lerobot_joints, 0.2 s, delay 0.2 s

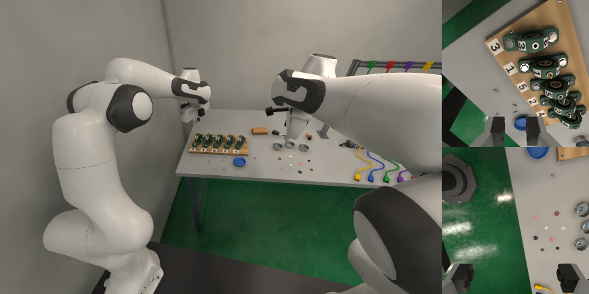R joints -51 -28 65 120 33 69 95, 538 -138 338, 9 12 -99, 99 -7 8, 80. L joints -11 25 17 93 -6 62 -107, 733 316 220, 1 -3 -100, 91 -41 2, 20. Camera -80 16 725, 76 15 -64, 19 -98 0
{"right_j1.pos": -51.2, "right_j2.pos": -28.0, "right_j3.pos": 64.9, "right_j4.pos": 120.4, "right_j5.pos": 33.3, "right_j6.pos": 68.5, "right_j7.pos": 94.7, "right_grip.pos": 100, "left_j1.pos": -11.1, "left_j2.pos": 25.1, "left_j3.pos": 17.1, "left_j4.pos": 92.9, "left_j5.pos": -6.1, "left_j6.pos": 62.5, "left_j7.pos": -106.7, "left_grip.pos": 25}

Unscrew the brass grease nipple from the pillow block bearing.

{"right_j1.pos": -51.3, "right_j2.pos": -27.9, "right_j3.pos": 65.0, "right_j4.pos": 120.3, "right_j5.pos": 33.2, "right_j6.pos": 68.5, "right_j7.pos": 94.8, "right_grip.pos": 100, "left_j1.pos": -11.1, "left_j2.pos": 36.7, "left_j3.pos": 22.3, "left_j4.pos": 80.2, "left_j5.pos": -14.1, "left_j6.pos": 65.6, "left_j7.pos": -142.8, "left_grip.pos": 25}
